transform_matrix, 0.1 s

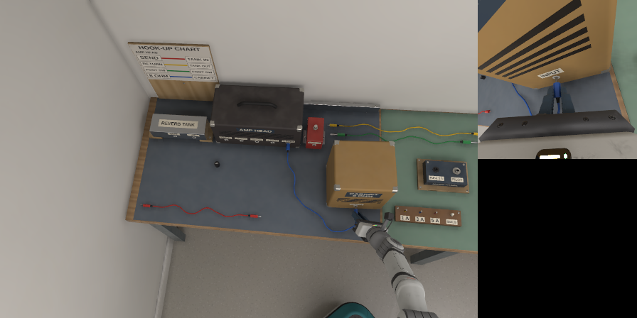R 512 -323 56, 72 -18 -67, -58 -68 -44, 14. Base. Camera 423 121 1609, 33 -14 -93, -59 -80 -10
matrix: 0.379 -0.578 0.722 0.512 -0.708 -0.684 -0.176 -0.323 0.596 -0.444 -0.669 0.056; gripper: 0.014
base: 0.000 0.000 0.000

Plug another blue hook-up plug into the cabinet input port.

matrix: 0.377 -0.581 0.722 0.516 -0.709 -0.682 -0.179 -0.329 0.597 -0.444 -0.669 0.056; gripper: 0.000
base: 0.000 0.000 -0.001
